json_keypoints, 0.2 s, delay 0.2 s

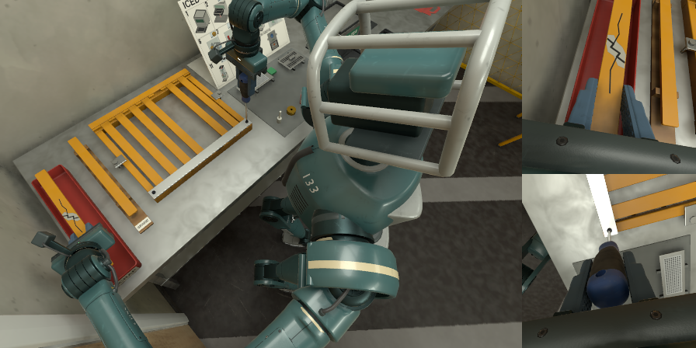R 294 -275 195, 1 1 -100, 76 -65 0, 33. L 641 167 91, 61 -49 -62, -62 -78 0, 27. Base. Camera 213 295 743, 1 -47 -88, -99 -11 4
{"right": {"points": [292.7, -276.0, 315.0, 273.5, -257.8, 195.0, 313.9, -292.0, 195.0]}, "left": {"points": [567.8, 225.5, 165.7, 626.4, 148.1, 91.2, 655.9, 185.1, 91.0]}, "base": [0.0, 0.0, 0.000]}

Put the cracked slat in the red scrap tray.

{"right": {"points": [292.7, -276.3, 311.0, 285.9, -268.5, 191.0, 301.1, -281.4, 191.0]}, "left": {"points": [575.1, 219.2, 154.8, 636.1, 157.4, 71.4, 648.8, 173.2, 71.3]}}
